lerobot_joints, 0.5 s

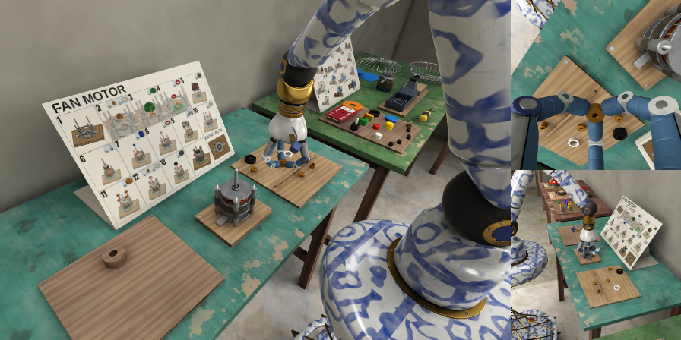R joints -36 26 -42 120 25 43 -46, 446 3 110, 1 0 -100, 91 41 0, 14, tips 0 -16 132, 13 7 132, -13 7 132. Torso joints 511. Base. Camera 65 449 542, 58 -54 -62, -63 -77 8
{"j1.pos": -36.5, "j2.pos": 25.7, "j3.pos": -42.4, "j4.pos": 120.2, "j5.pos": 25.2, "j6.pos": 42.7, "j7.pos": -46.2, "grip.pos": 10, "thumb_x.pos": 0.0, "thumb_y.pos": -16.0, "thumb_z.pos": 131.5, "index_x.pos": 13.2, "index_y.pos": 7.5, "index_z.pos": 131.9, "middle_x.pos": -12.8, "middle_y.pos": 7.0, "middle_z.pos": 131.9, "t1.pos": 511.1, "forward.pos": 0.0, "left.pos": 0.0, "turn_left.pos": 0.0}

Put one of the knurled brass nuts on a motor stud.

{"j1.pos": -48.6, "j2.pos": 25.5, "j3.pos": -41.7, "j4.pos": 109.3, "j5.pos": 20.9, "j6.pos": 53.0, "j7.pos": -29.4, "grip.pos": 0, "thumb_x.pos": 0.0, "thumb_y.pos": -12.8, "thumb_z.pos": 130.0, "index_x.pos": 7.4, "index_y.pos": 3.9, "index_z.pos": 127.8, "middle_x.pos": -6.6, "middle_y.pos": 3.8, "middle_z.pos": 128.0, "t1.pos": 511.1, "forward.pos": -0.1, "left.pos": 0.0, "turn_left.pos": 0.0}
